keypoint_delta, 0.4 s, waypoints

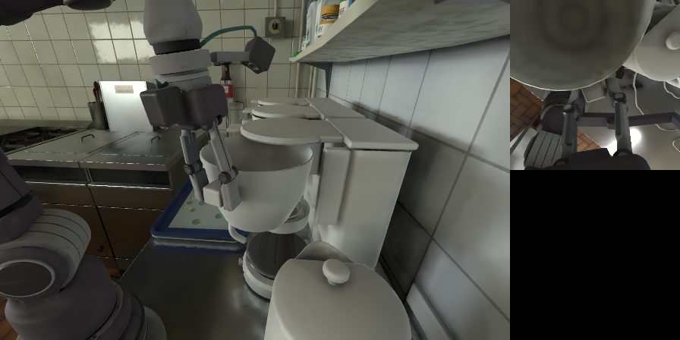R -42 114 201, 13 99 8, 84 -7 -54, 28. Camera 421, 0 41 91, 100 0 0

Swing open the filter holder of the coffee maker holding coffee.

R573499459489502446495500491
